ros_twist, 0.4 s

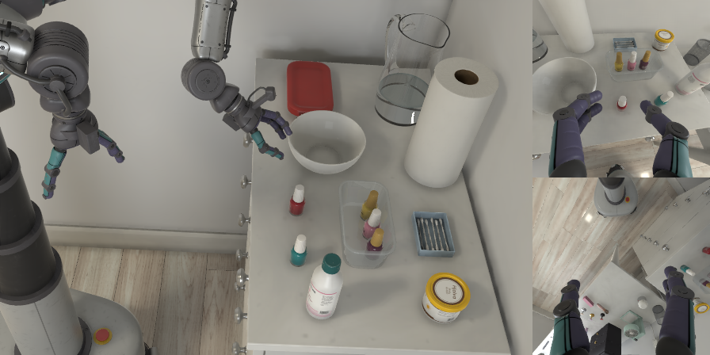R 326 25 306, 0 0 -100, 0 100 0, 83, tips 0 -50 96, 8 49 97, -8 49 97. L 358 363 160, 63 45 -63, 57 -82 -1, 39, tips 0 26 96, 8 -25 97, -8 -25 97. Camera 833 -211 899, -44 50 -74, 70 71 7

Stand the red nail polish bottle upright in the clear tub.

right_twist: {linear: {x: 0.000, y: 0.000, z: 0.000}, angular: {x: 0.00, y: 0.00, z: 0.00}}
right_gripper: {position: 0.083}
right_thumb: {thumb_x: 0.000, thumb_y: 0.000, thumb_z: 0.000}
right_index: {index_x: 0.000, index_y: 0.000, index_z: 0.000}
right_middle: {middle_x: 0.000, middle_y: 0.000, middle_z: 0.000}
left_twist: {linear: {x: 0.017, y: 0.009, z: -0.012}, angular: {x: 0.03, y: -0.09, z: 0.08}}
left_gripper: {position: 0.040}
left_thumb: {thumb_x: 0.000, thumb_y: 0.000, thumb_z: 0.000}
left_index: {index_x: 0.000, index_y: 0.000, index_z: 0.000}
left_middle: {middle_x: 0.000, middle_y: 0.000, middle_z: 0.000}
